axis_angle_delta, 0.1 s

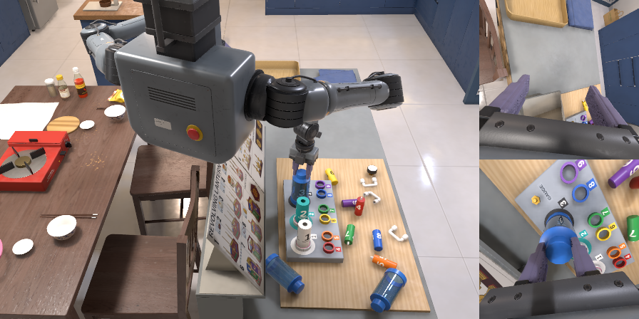R 362 -211 192, 0 0 -100, -4 -100 0, 40. L 614 247 459, 55 -33 -76, 5 -90 43, 94. Base. Camera -820 -551 1304, 68 34 -65, 43 -90 -2

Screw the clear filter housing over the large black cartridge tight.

right position: 0.0 0.0 -0.1; rotation: 0.00 0.00 -1.00 24.3; gripper: 3.5
left position: 0.0 0.0 0.0
base: 0.0 0.0 0.0
